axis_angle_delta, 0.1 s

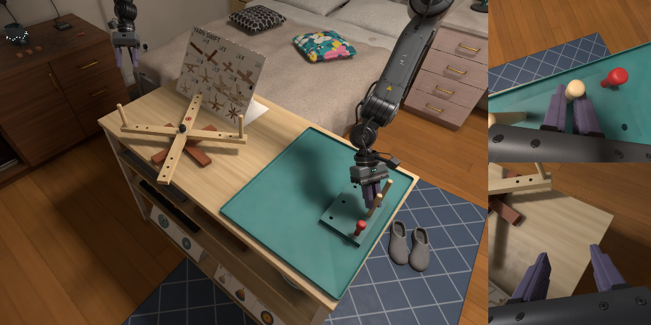R 386 -363 186, 49 37 -79, 60 -80 0, 56. L 307 699 85, 32 54 -78, 86 -51 0, 15. Base. Camera 948 739 825, -52 -44 -74, -64 76 0

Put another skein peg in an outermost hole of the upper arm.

right position: 0.0 0.0 0.0
left position: 0.1 0.0 2.0; rotation: 0.58 0.76 0.30 0.1; gripper: 0.0
base: 0.0 0.0 0.0
